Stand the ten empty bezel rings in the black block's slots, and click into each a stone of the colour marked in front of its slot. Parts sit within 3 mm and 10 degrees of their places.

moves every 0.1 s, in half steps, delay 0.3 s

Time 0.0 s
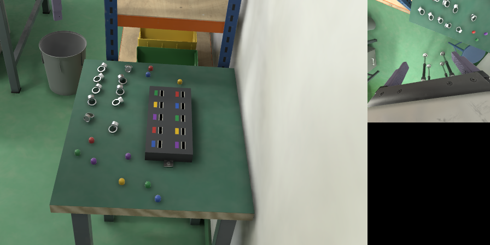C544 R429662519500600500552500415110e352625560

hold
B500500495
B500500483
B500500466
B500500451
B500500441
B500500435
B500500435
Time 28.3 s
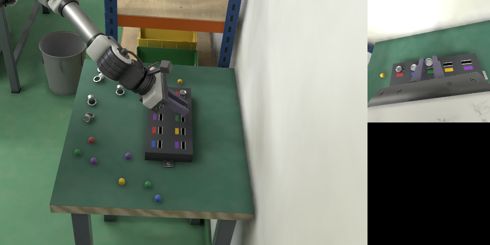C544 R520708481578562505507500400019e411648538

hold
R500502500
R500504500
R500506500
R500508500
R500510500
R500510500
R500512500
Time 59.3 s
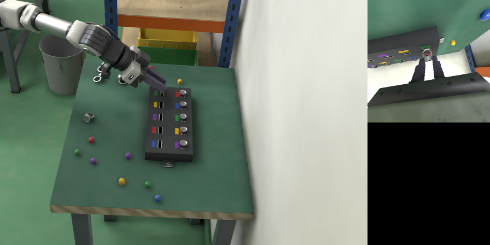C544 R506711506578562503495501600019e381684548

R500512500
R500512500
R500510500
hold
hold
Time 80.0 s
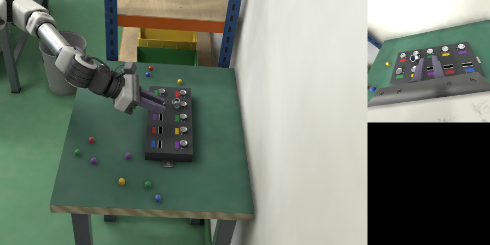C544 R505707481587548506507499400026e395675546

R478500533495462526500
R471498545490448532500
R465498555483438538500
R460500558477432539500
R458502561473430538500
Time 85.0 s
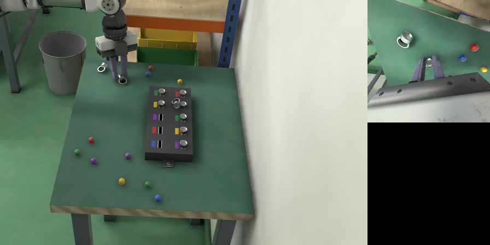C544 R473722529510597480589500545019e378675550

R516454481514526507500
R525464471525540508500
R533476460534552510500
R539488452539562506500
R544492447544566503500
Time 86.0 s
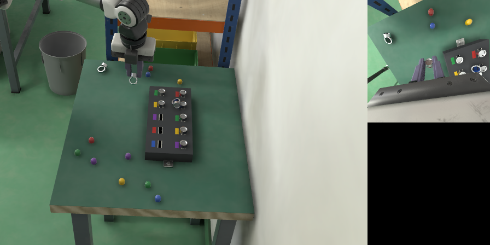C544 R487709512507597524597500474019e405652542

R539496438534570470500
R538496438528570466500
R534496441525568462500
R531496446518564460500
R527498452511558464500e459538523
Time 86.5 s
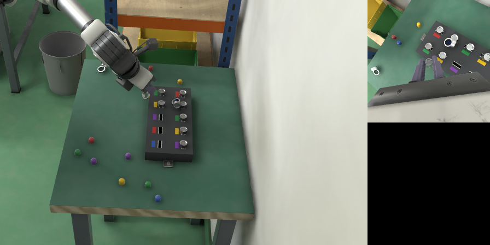C544 R498707496550578539561501420019e408648540

R519500462507546471500
R514500474503532479500
R509504487501518487500
R505506495500508494500
R502506499
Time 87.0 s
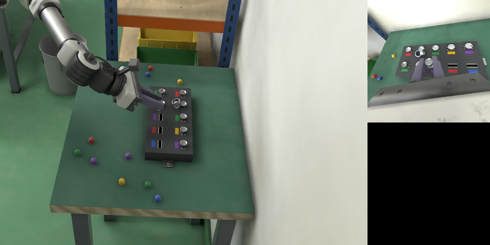C544 R504707483584552512513501401019e399656545

R500504500
hold
hold
hold
hold
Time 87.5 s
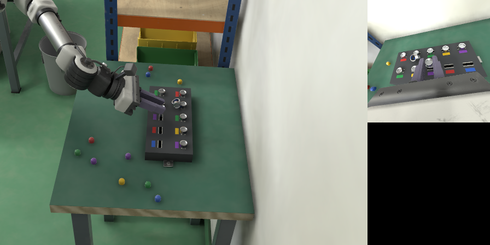C544 R505708481587549507508501400019e399658545

hold
R500502500
R500504500
R499508502
R499510502
R500510500
R500510500
R500512500
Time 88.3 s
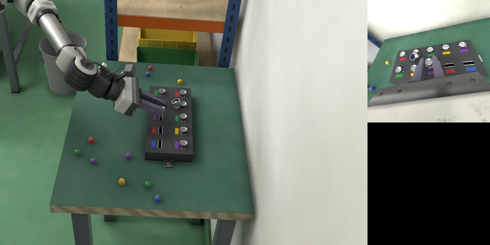C544 R505710482587549507508501400019e398659546

R500512500
R500512500
R500512500
R500512500
R500510500
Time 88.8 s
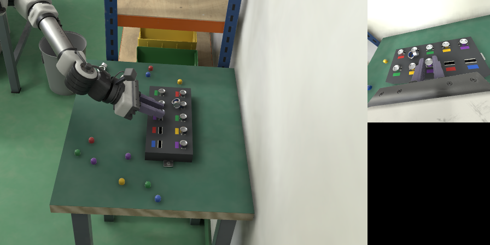C544 R505712482587549507508501400019e399661546

R500508500
R500506500
hold
hold
R500502500500500500507
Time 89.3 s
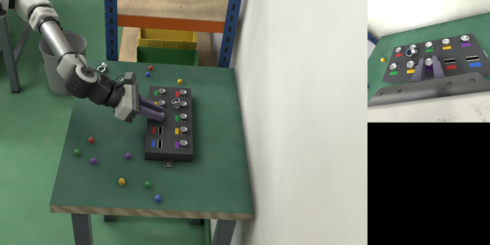C544 R505715482587549507508501400019e399664546

hold
hold
hold
hold
hold
R499498498
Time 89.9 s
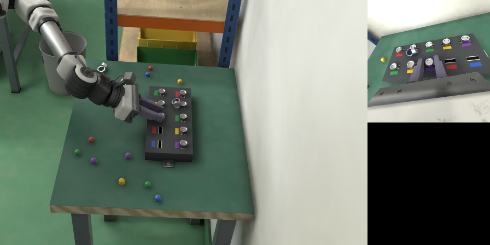C544 R505715482587548507508501400026e399664546

R499496498
R500488500
R499484502
R494486510499496504500
R488492518498492509500
R476496533498484517500
R462498551496476526500
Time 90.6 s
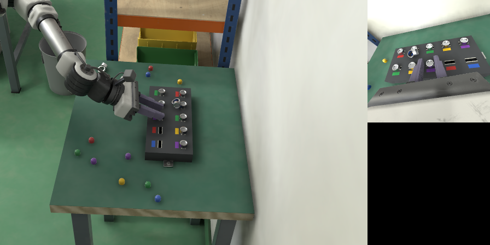C544 R505713482587549507508500400026e399662546

R450498569493466535500
R439500582488460540500
R432500588482456542500e460450498
R431500593478454543500e455462502
R429500593476454542500e455474502
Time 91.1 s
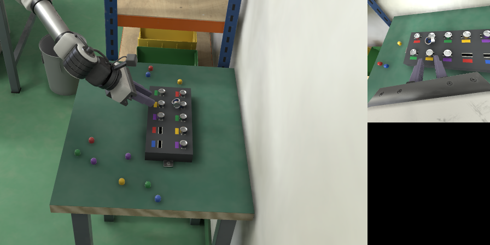C544 R495712495571567522529501404026e395650546

R429500593473454540500e453484504
R429500593468454537500e452498506
R429500593466454534500
R436502585466456530500
R443502575469462523500
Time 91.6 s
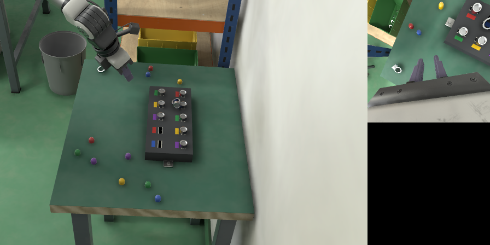C544 R475712522525594524569500428026e380641546

R455508557474470517500
R468512542480478511500
R481518524489488507500
R491522513497494503500
R497518505
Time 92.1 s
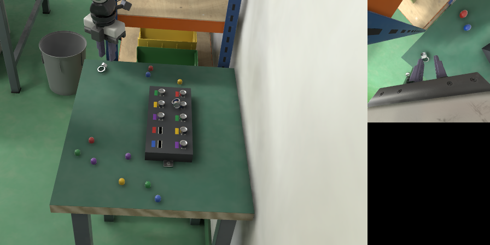C544 R462712539502600503587499451026e372644548

R501510502500500500500
R500504500
hold
hold
hold
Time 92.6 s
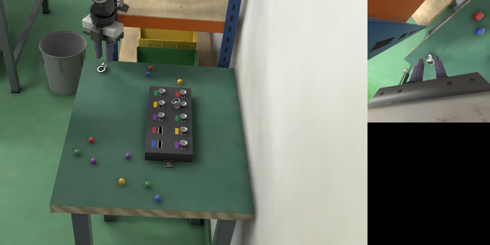C544 R460716542500600500589500455026e371647549

hold
R500508500
R500518500
R500524500
R500526500
R500522500
R500514500
R500506500
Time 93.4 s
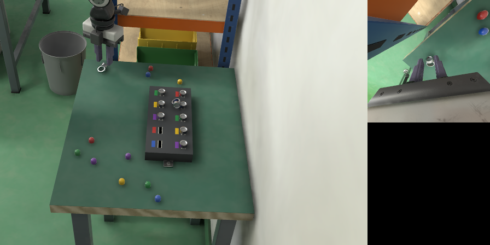C544 R460720542500600500589500455026e371649549

hold
hold
R500500500500500500492
hold
hold
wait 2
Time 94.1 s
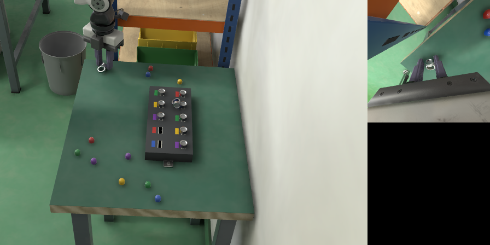C544 R460723542500600500589500455026e371651549

hold
R500498500
R500494500
R500486500500502500500
R500480500500506500500
R502482499500516500500
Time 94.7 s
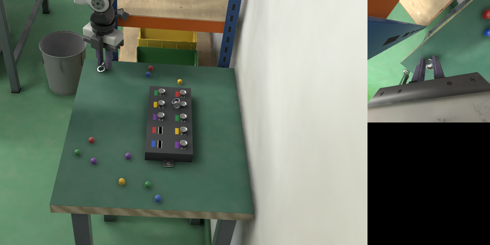C544 R460723542500600500589500455019e371651549

R504486499500528500500
R505492497500544500500
R507498494500558500500
R506500492501570502500
R506500492501576502500
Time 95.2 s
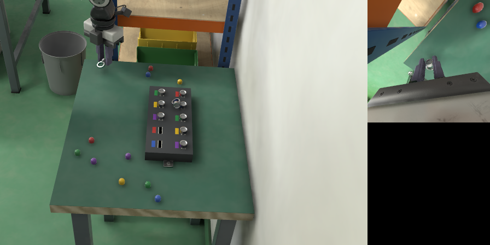C544 R461718541500600500578500437019e371649549

R504500493500572500500
R502500493500566500500
R502500493500552500500
R503502495500536500500
R501506498500522500500
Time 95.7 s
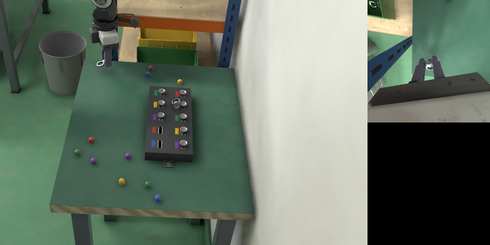C544 R462718539500600500524500403019e373652550

R499508498500510500500
R499506498
R500504500500500500500
hold
hold
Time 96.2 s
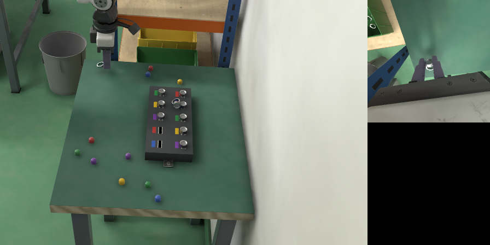C544 R463720539500600500506500400019e373653550

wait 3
R500502500
R500508500
R499510498502502499500
R499512498
R500510500
R500508500
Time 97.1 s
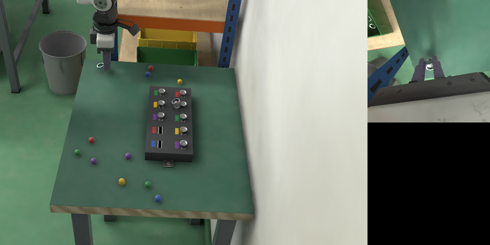C544 R463721539500600500505500400019e373654550

R500504500
hold
hold
R500500500500500500507
hold
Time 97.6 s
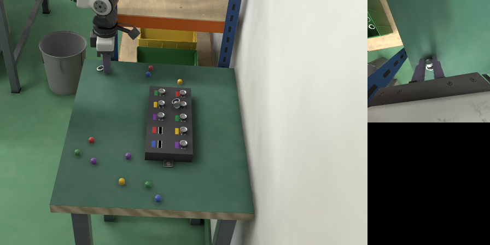C544 R463723539500600501505501400019e373655550

hold
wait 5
R500500500501500504500
R500500500500500508500
R500500500498500517500
R500500500498498523500
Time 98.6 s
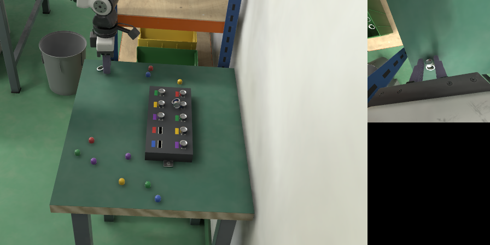C544 R462723539500600501505501400026e373655550

R500502500497498528500
R498502501497498530500
R500500500497500530500
R500498500497500528500
R500498500497498521500
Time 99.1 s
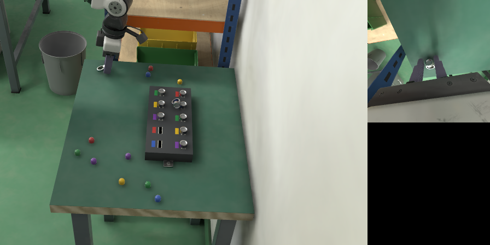C544 R462723539478598499506500400026e386653548

R498500501499498513500
hold
hold
R500500500500500500491
hold
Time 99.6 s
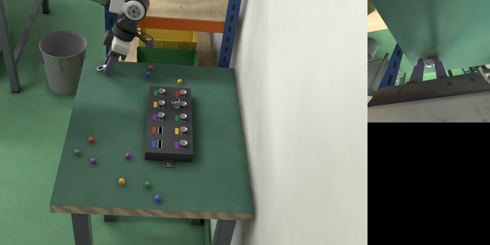C544 R462723539463593497507500400026e395653546

hold
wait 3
R500496500
R500490500
R501474498
R506460492501500496500
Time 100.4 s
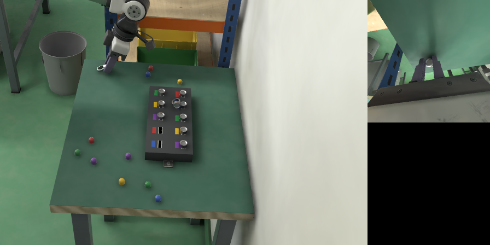C544 R462723539463593497507500400019e395653546

R513452480501500489500
R522454465501500481500
R537462445501500471500
R549476427502500462500
R558486414502500454500
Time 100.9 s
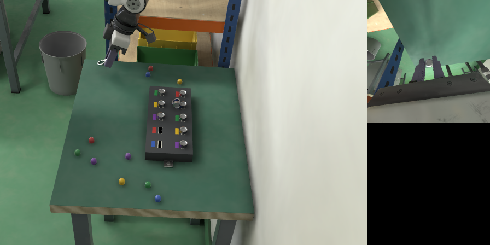C544 R464714536468595498507500400019e393648546

R562492405503500450500
R563494403503498448500
R563494401502498446500
R563494401502500446500
R563494401504500445500
